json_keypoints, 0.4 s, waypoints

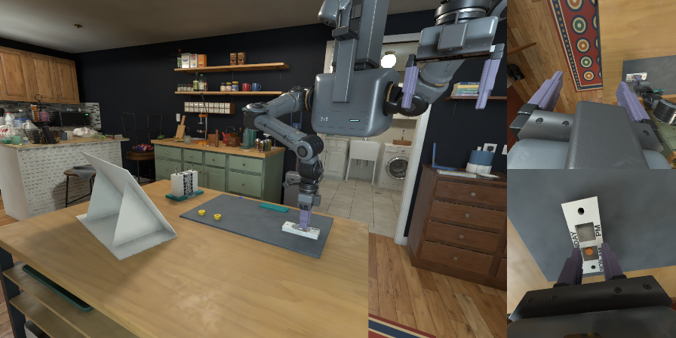R 365 34 50, 0 0 -100, -95 -30 0, 34. L 542 374 470, 0 0 -100, 0 -100 0, 94. Base. Camera 1086 425 432, -72 -66 -23, -68 73 5
{"right": {"points": [364.9, 33.7, 169.7, 390.9, 42.3, 49.8, 339.4, 26.2, 49.6]}, "left": {"points": [541.7, 374.1, 590.4, 541.8, 317.1, 470.4, 541.8, 431.1, 470.4]}, "base": [0.0, 0.0, 0.000]}

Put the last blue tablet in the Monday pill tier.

{"right": {"points": [341.2, -114.6, 174.1, 367.1, -106.3, 54.1, 315.6, -122.3, 54.0]}, "left": {"points": [541.6, 373.9, 590.2, 541.6, 316.8, 470.2, 541.7, 430.8, 470.2]}}
